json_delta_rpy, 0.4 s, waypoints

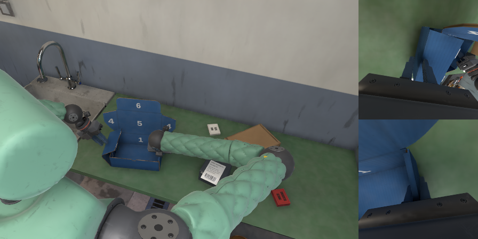R 721 -42 22, 41 7 -91, 18 -98 0, 9. L 645 230 86, 10 -53 -84, 16 -83 54, 22. Base. Camera -113 -320 1111, 70 16 -70, 27 -96 4

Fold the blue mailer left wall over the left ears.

{"right": {"position": {"x": 0.9, "y": 0.6, "z": -4.5}, "rotation": {"roll": 0.5, "pitch": -2.2, "yaw": -0.1}, "grip": 0.06}, "left": {"position": {"x": 9.6, "y": -48.4, "z": 2.0}, "rotation": {"roll": 10.6, "pitch": 2.3, "yaw": 0.1}, "grip": 0.32}, "base": {"forward": 0.0, "left": 0.1, "turn_left": 0.0}}
